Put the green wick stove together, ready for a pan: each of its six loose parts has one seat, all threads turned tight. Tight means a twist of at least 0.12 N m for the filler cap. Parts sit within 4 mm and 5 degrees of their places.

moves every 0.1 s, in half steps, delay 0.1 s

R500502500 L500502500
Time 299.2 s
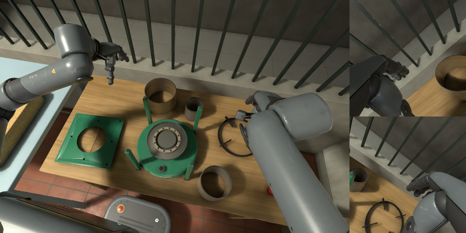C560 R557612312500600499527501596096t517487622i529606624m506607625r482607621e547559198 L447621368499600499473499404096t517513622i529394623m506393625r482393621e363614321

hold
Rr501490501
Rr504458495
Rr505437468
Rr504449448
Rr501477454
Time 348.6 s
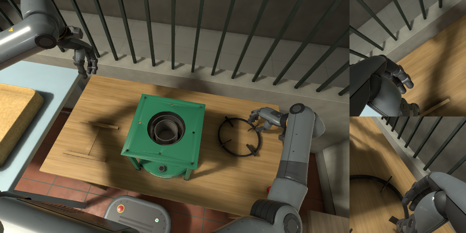C560 R592678338484599502454491588026t516526624i525568625m506568624r486568621e562625247 L422619362498590457484457411028t517476624i526431625m506431625r487460566e347590311

R500538500t501505499m500499500
R501538502t500504500i500498500m500499500r500497500
R498532501t500504499i500498499r500497500
R500524500t501509497i500494498m500497499
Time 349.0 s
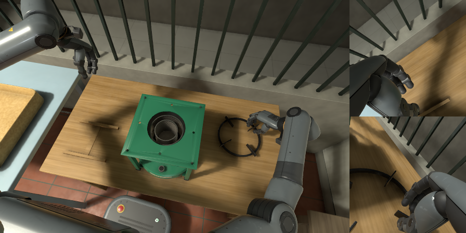C560 R592684338484599502453491588021t517529623i525566625m506567624r486566621e561627248 L423619362498590457484457411028t517476624i526431625m506431625r487460566e347590311

R500514500t500501500i500499500m500501500
Rt500505499i500498500m500499500
Rt501509497i500495499m500498499
Rt500498501i500500501m500499501r500497500
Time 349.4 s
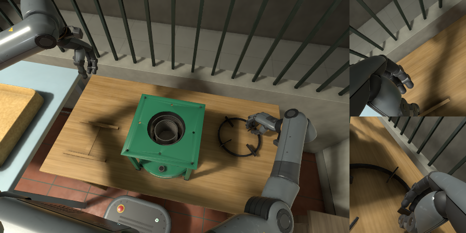C560 R592687338484599502453491588015t517534623i525563624m506566624r486564621e560628249 L422619362498590457484457411028t517476624i526431625m506431625r487460566e347590311

Rt500498502i500498501m500497501r500494500
Ri500499501m500497501
Rt500501501i500495500m500495500r501494500
Rt500504500i500495500m500495500r501494500
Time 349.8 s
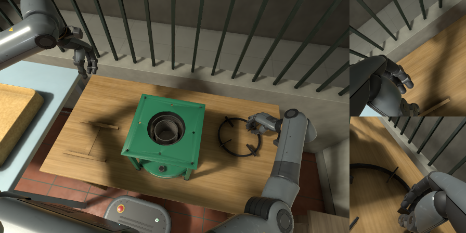C560 R592687338484599502453491588011t517534623i525560625m506563625r486559621e560628249 L422619362498590457484457411028t517476624i526431625m506431625r487460566e347590311

Rt500504500i500495500m500495500r501494500
Rt500504500i499495500m500495500r500500499
Rt500499500i500495500m500494500
Ri500499500m500494500
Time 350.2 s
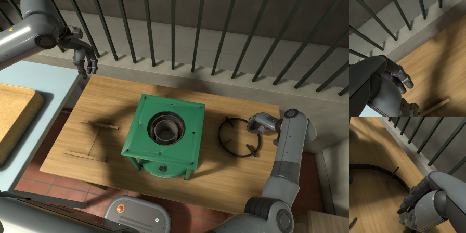C560 R592687338484599502453491588003t517537624i524555625m506557625r487555622e560628249 L422619362498590457484457411028t517476624i526431625m506431625r487460566e347590311

Rt500507498i500495498m500499499r500499500
Rt502520493i499490495m500498497
Rt503530487i499484493m500495496r500497499
R500500500t504530486i499483492m500493496r500496499
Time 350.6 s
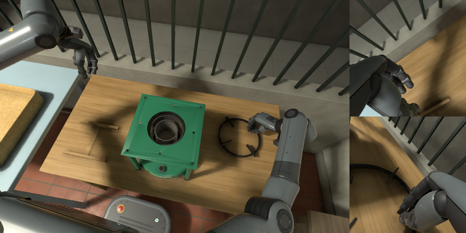C560 R592687338484599502453491588000t517539623i524554625m506555624r487555621e560628249 L422619362498590457484457411028t517476624i526431625m506431625r487460566e347590311

R500486500t504528487i499482492
R500470500
R500456500r500496498
R497450499r500497499
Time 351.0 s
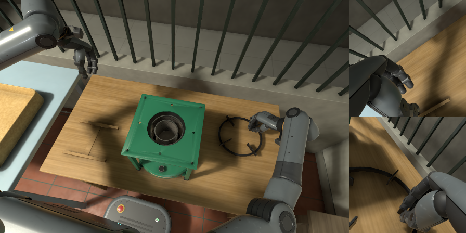C560 R592683338484599502453491588000t517540623i524555625m506554624r487554620e561628248 L423619362498590457484457411028t517476624i526431625m506431625r487460566e347590311

R499454498
R499468498i498481491r500499500
R500482500
hold
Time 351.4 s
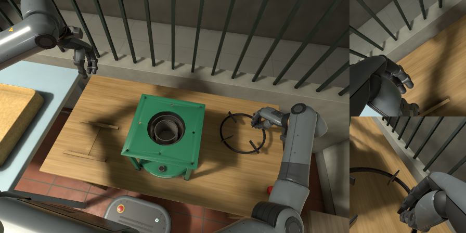C560 R592675338485599502453491588000t517540623i524555625m506554624r487553620e563625245 L423619362498590457484457411028t517476624i526431625m506431625r487460566e347590311

R498498501499500503500
hold
hold
R498482495501498502500
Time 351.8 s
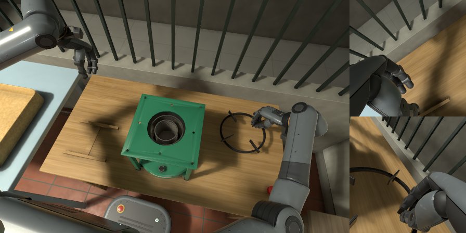C560 R592675338484599502453491588000t517540623i524555625m506554624r487553620e563624246 L423619362498590457484457411028t517476624i526431625m506431625r487460566e347590311

R497458488501496502500
R493432481499492503500e511470482
R487414475499488503500e515460480
R479404472499484503500
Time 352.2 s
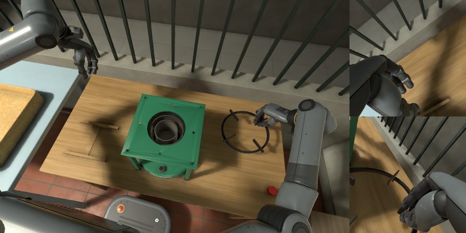C560 R591664335483599501450490586000t517540623i524555625m506554624r487553620e564621243 L423619362498590457484457411028t517476624i526431625m506431625r487460566e347590311

R472404469499484503500
R467406467499482503500
R461406467499480503500
R454410471499478503500
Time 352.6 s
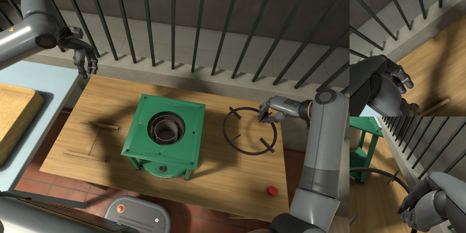C560 R584643329483598499439490579000t517540623i524554625m506554624r487553620e567614237 L423619362498590457484457411028t517476624i526431625m506431625r487460566e347589311

R447412471500478504500
R439418473498476505500e502472490
R431424474497476503500e502472495
R424432478497476503500t505528487i498480491e503478497
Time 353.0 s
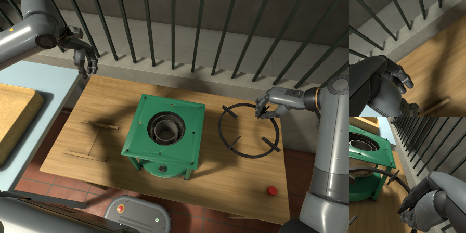C560 R572625323481598496427489567000t517540623i524555625m506554624r487553620e568608234 L423619362498590457484457411028t517476624i526431625m506431625r487460566e347590311

R417438483498476505500
R411446488500476504500
R404458491499474503500
R399468496497476503500
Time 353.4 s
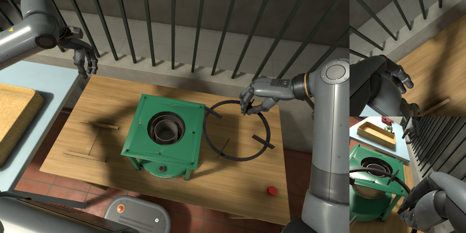C560 R554612320481598492416488553000t517540623i524554625m506554624r487553620e568604234 L423619362498590457484457411028t517476624i526431625m506431625r487460566e347590311

R397478501498476505500
R396490508498476505500
R398500512497478503500m500494498e490508544
R397512516499480503500
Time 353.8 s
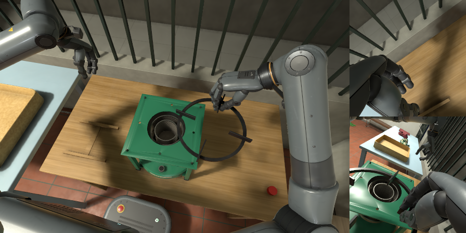C560 R531608320481597488408486537000t517540623i524554625m506554624r487553620e567606241 L422619362498590457484457411028t517476624i526431625m506431625r487460566e347590311

R399520520499480503500
R403530524497482503500
R410540528497484503500
R419550530499486503500
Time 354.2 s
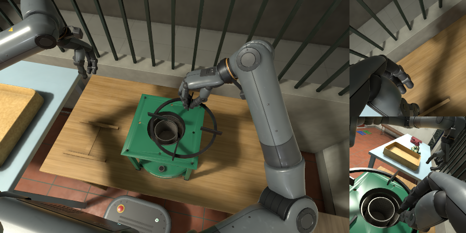C560 R510614325482597484404486523000t517540623i524554625m506554624r487553620e563610253 L422619362498590457484457411028t517476624i526431625m506431625r487460566e347589311

R434554528499488503500
R456548520501492502500
R477536513501496502500
R491520504
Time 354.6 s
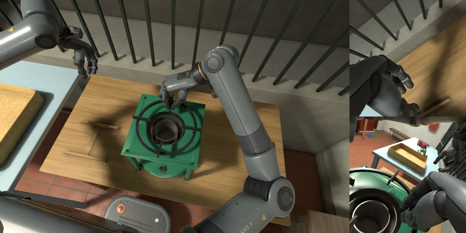C560 R497624331482597483402485515000t517540623i524554625m506554624r487553620e558616262 L422619362498590457484457411028t517476624i526431625m506431625r487460566e347590311

hold
R500500500
hold
R500500500497500499500
R502504505
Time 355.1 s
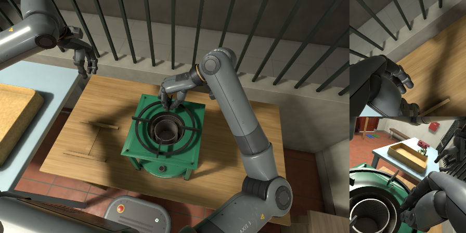C560 R497626331482597483402484515000t517540623i524554625m506554624r487553620e557617262 L422619362498590457484457411028t517476624i526431625m506431625r487460566e347590311

R505506511497500499500e497492508
R504504509
R502502504
R499508498
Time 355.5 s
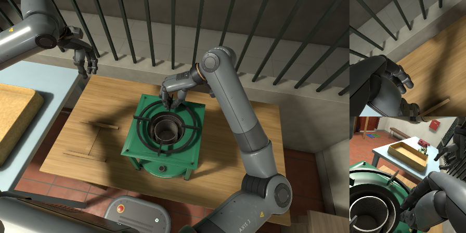C560 R497627333483597482402485515000t517540623i524554625m506554624r487553620e557616263 L422619362498590457484457411028t517476624i526431625m506431625r487460566e347590311

R499516498
R500520500
R500518500
R500512500
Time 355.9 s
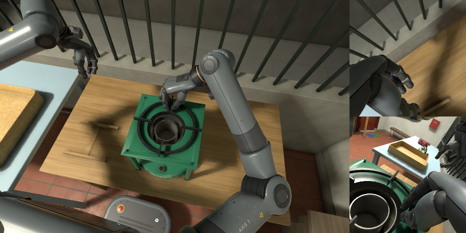C560 R497630333483597482402485515000t517540623i524554625m506554624r487553620e557617263 L422619362498590457484457411028t517476624i526431625m506431625r487460566e347590311

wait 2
Rt506528487i498479490r500499500
Rt504521491i499484493m500496498
Rt501507498i500495498m500498499r500499500
R499498498t500499500i500501500m500501500r500501500
Rt500499500i500501500r500502500
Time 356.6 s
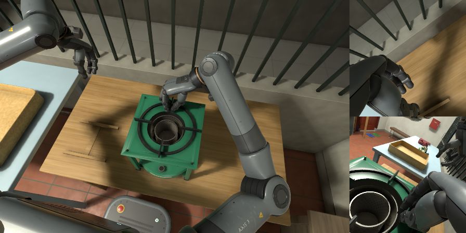C560 R497631333483597482402485515000t517538624i524555625m506554624r487553620e557618262 L422619362498590457484457411028t517476624i526431625m506431625r487460566e347590311

R500496500t500499500i500502500m500502500r500502500
R502484499t500499500i500502500m500503500r500503500
R505466496t500495500i501507500m500506500r499506500
R517450490t500493499i501507499m500506500r499507500
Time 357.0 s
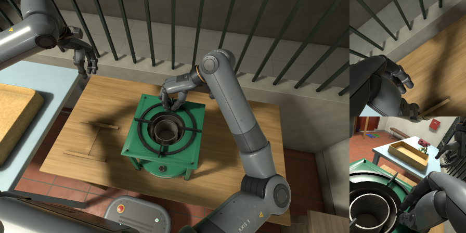C560 R498628332482597481402485515004t517536624i524558625m506557625r487556620e557617263 L422619362498590457484457411028t517476624i526431625m506431625r487460566e347590311

R530440484t500495500i500505499m500505500
R544432476r500503501
R552428470
R558426467e514458483
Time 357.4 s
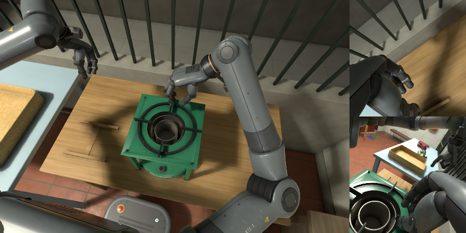C560 R505614328482597482402485515016t517531624i525563624m506563625r486563621e558612262 L422619362498590457484457411028t517476624i526431625m506431625r487460566e347590311

R558424469e513456481
R557424470
R557426470
R558426469499500498500
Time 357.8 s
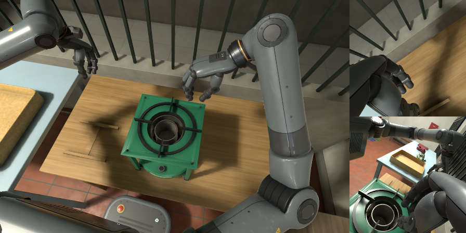C560 R518597322482597482402485515016t517530624i525564624m506563625r486563621e561603258 L422619362498590457484457411028t517476624i526431625m506431625r487460566e347589311

R557426470
R553428471e501438484
R546436475e502412466
R537450479e499416459
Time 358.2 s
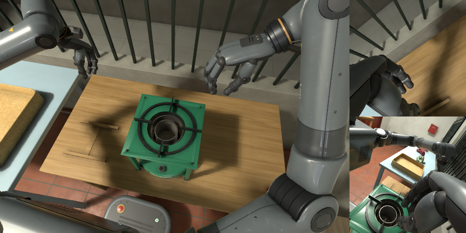C560 R530581316483597481402485516016t517530624i525564624m506563625r486563621e562594255 L422619362498590457484457411028t517476624i526431625m506431625r487460566e347589311

R524468485e496438471
R512486492e497468488
Re498488496
hold
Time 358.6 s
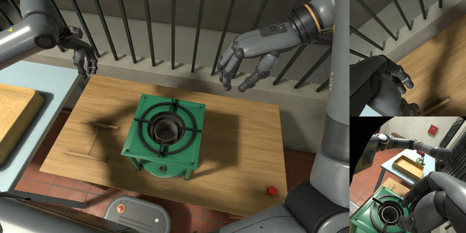C560 R534574313483597481402485516016t517530624i525564624m506563625r486563621e561580249 L422619362498590457484457411028t517476624i526431625m506431625r487460566e347590311

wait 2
Rt500495501i501506502m500497498r500499499
Rt500482502i502519503m500486486r501490493
Rt500468501i503529502m500482469r501478475
Rt500464497i503534497m500486459r501480460
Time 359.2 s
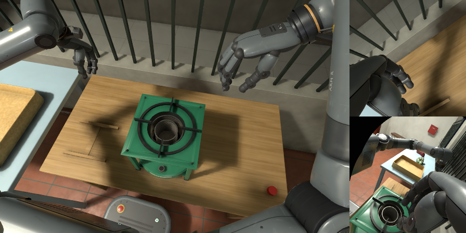C560 R534574313483597481402486516023t517525625i526571627m506558620r486560619e561580249 L422619362498590457484457411028t517476624i526431625m506431625r487460566e347590311

R500502500t500473496m500494469r500489457
Rm500499485
Rm500499494
Rm500500496r500500496
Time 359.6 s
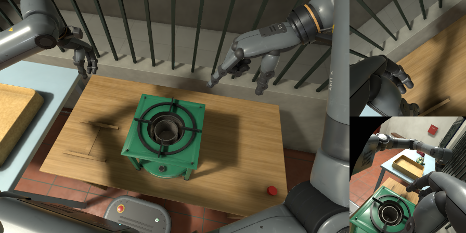C560 R534574313483597481402486516068t517489622i529604624m506543579r487540571e561580249 L422619362498590457484457411028t517476624i526431625m506431625r487460566e347590311

Rr500500498
hold
hold
R501506502499500498500
R504514505497504497500
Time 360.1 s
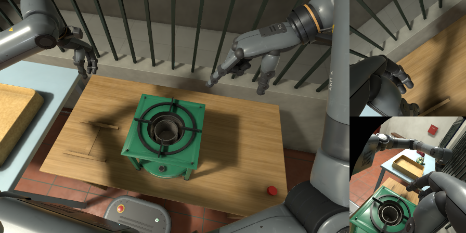C560 R534574313483597481402486516071t517487622i529605624m506543575r487540567e561580249 L422619362498590457484457411028t517476624i526431625m506431625r487460566e347590311

R508526512495508494500
R513540518493512490500e502516505
R517552523491516484500e503526512
R521562526489520481500e504530514
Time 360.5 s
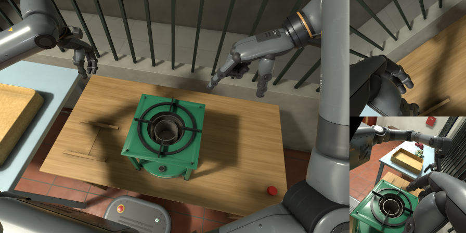C560 R537581316487597478403493523071t517487622i529605624m506543575r487540567e562582249 L422619362498590457484457411028t517476624i526431625m506431625r487460566e347590311

R524572529488522479500e503532512
R529584531487526477500e504538509
R536594530488530473500e505546511
R541598527489532470500e505550506
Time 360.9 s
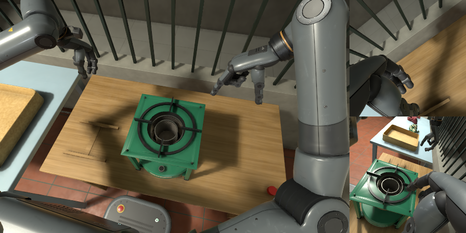C560 R543597322499595469409512540071t517487622i529605624m506543575r487540567e562589252 L422619362498590457484457411028t517476624i526431625m506431625r487460566e347590311

R542604525488534468500e503554503
R547608520491538467500e504560498 Le500500500
R551610516493538466500e504566494 Le500500500
R552610509494540463500e500572491
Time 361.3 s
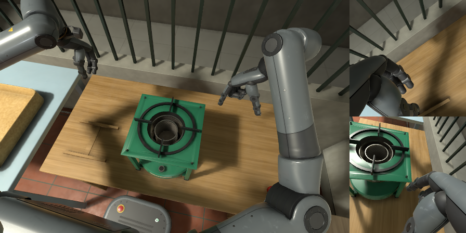C560 R553620326512591460429536560071t517487622i529605624m506543575r487540567e563602253 L422619362498590457484457411028t517476624i526431625m506431625r487460566e347590311

R556608503498542461500e499576483
R557602496501542460500e497574475
R558598487504542461500e495576469
R559592480506542460500e491576462
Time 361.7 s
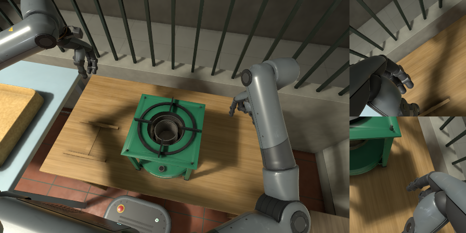C560 R566642326523585453463553577071t517487622i529605624m506543575r487540567e563617249 L422619362498590457484457411028t517476624i526431625m506431625r487460566e347589311

R559582471509542461500e489574457
R559572462512542459500e487570449
R557562452514542458500e483568444
R554550445515542460500e480564441
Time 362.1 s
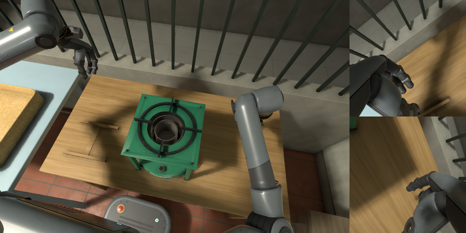C560 R579659319532580450505551586071t517487622i529605624m506543575r487540567e561634240 L422619362498590457484457411028t517476624i526431625m506431625r487460566e347589311

R553540438515540460500e479556439
R551528433515536460500e477550436
R545518429515534460500e475544437
R538510425516534462500e474536437
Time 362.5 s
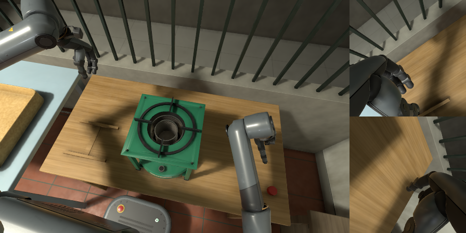C560 R591666305541576449543533584071t517487622i529605624m506543575r487540567e556646227 L422619362498590457484457411028t517476624i526431625m506431625r487460566e347589311

R534502425514530463500e474530439
R530496427512526464500e473524442
R525490429509524467500e476520447
R519486436508522470500e477514454
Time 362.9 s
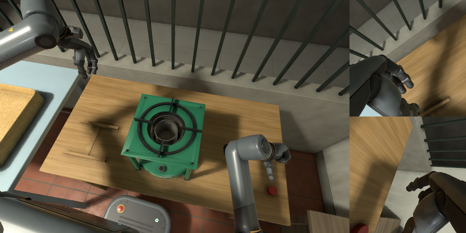C560 R598665289549569448566510575071t517487622i529605624m506543575r487540567e550653213 L422619362498590457484457411028t517476624i526431625m506431625r487460566e347589311

R514486443507518473500e479510459
R510486449506514475500e483508462
R507488457504512480500e484506470
R505490467504510485500e488502479
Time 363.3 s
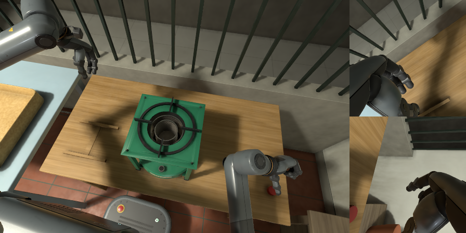C560 R601661277555563445575492566071t517487622i529605624m506543575r487540567e545656203 L422619362498590457484457411028t517476624i526431625m506431625r487460566e347590311

R503492479502506490500e493500485
R501498488499504494500
R500500496
R500502500500500500500
